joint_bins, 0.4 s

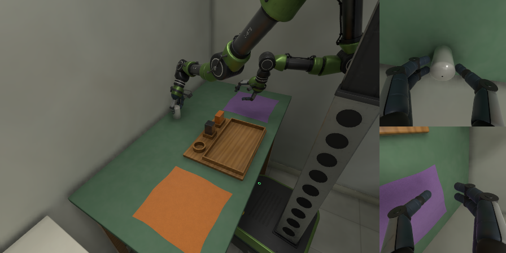R joints -27 -29 122 -2 -88 27, 369 -132 903, 72 0 -70, 70 0 72, 44, tips 0 -31 145, 12 30 147, -12 30 147. L joints -17 32 45 -38 -93 -50, 634 131 842, 17 5 -98, -26 97 0, 48, tips 0 33 146, 12 -33 147, -12 -33 147. Torso joints 731. Base. Camera -86 803 1467, 54 -58 -61, -76 -65 -5

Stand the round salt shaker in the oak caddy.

128 128 128 128 128 128 90 128 128 128 128 128 128 128 128 128 128 128 128 128 128 128 50 128 121 127 128 134 127 128 134 127 128 128 128 128
